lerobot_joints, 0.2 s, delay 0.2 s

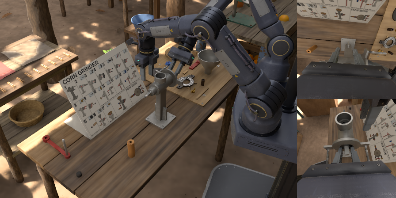R joints -7 39 7 108 49 24 71, 477 33 1021, 18 70 -69, 97 -25 0, 26. L joints -18 47 -6 72 -16 67 7, 567 108 1042, 0 0 -100, -25 -97 0, 43. Torso joints 593. Base. Camera 94 1148 1856, 32 -70 -64, -91 -41 -1
{"right_j1.pos": -7.3, "right_j2.pos": 38.9, "right_j3.pos": 6.8, "right_j4.pos": 108.0, "right_j5.pos": 48.7, "right_j6.pos": 24.2, "right_j7.pos": 71.3, "right_grip.pos": 23, "left_j1.pos": -17.8, "left_j2.pos": 46.8, "left_j3.pos": -5.9, "left_j4.pos": 71.7, "left_j5.pos": -16.5, "left_j6.pos": 67.1, "left_j7.pos": 6.5, "left_grip.pos": 39, "t1.pos": 592.8, "forward.pos": 0.0, "left.pos": 0.0, "turn_left.pos": 0.0}

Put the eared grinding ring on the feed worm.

{"right_j1.pos": -6.5, "right_j2.pos": 29.4, "right_j3.pos": 1.8, "right_j4.pos": 111.4, "right_j5.pos": 43.6, "right_j6.pos": 31.9, "right_j7.pos": 74.6, "right_grip.pos": 60, "left_j1.pos": -17.8, "left_j2.pos": 46.8, "left_j3.pos": -5.9, "left_j4.pos": 71.7, "left_j5.pos": -16.5, "left_j6.pos": 67.1, "left_j7.pos": 6.5, "left_grip.pos": 40, "t1.pos": 592.8, "forward.pos": 0.0, "left.pos": 0.0, "turn_left.pos": 0.0}
